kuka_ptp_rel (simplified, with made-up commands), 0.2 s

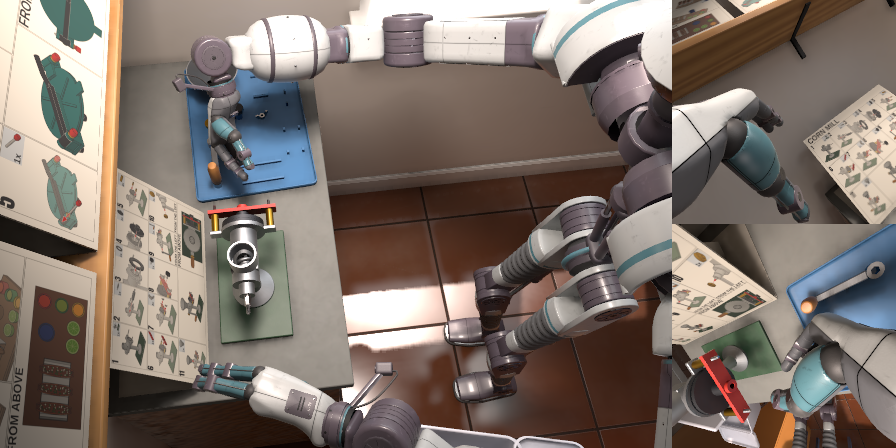R joints 54 36 -32 67 89 -101 72, 707 -234 1020, -46 85 -24, 32 -10 -94, 18, tips 21 31 153, 23 85 155, 9 54 92. L joints 46 72 -40 120 32 -29 47, 695 301 1216, 60 -22 -77, -72 26 -64, 119, tips 21 14 152, 30 -130 154, 6 -130 154. Torso joints 568. Base. Camera 571 515 2225, -4 -44 -90, -100 8 0

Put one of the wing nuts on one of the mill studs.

R: PTP_REL {A1 -2.55, A2 3.48, A3 1.14, A4 4.76, A5 -2.62, A6 4.16, A7 -4.42}
R: GRIP(18.3)
